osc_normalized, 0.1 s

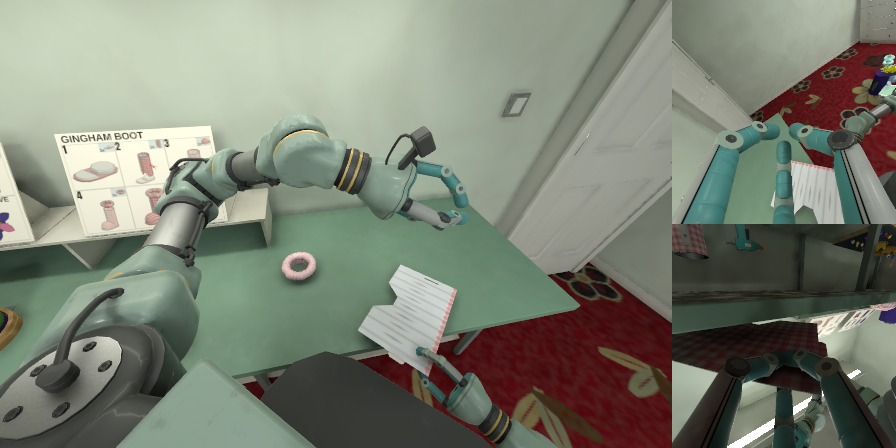R 384 -31 37, 34 94 0, -81 29 50, 0, tips 0 -6 145, 5 3 146, -7 5 146. L 418 23 429, 38 -86 -34, -90 -43 7, 13, tips 0 15 146, 12 -7 145, -13 -7 145. Base. Head 30 40. Camera 98 43 630, 66 38 -65, 50 -87 0

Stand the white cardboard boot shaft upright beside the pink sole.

[0.033, -0.016, 0.113, 0.005, 0.042, 0.000, 0.69, 0.000, 0.000, 0.000, 0.000, 0.000, 0.000, 0.000, 0.000, 0.000, 0.000, 0.000, 0.000, 0.000, 0.000, 0.000, 0.76, 0.000, 0.000, 0.000, 0.000, 0.000, 0.000, 0.000, 0.000, 0.000, 0.000, 0.000, 0.000, 0.000, 0.000]
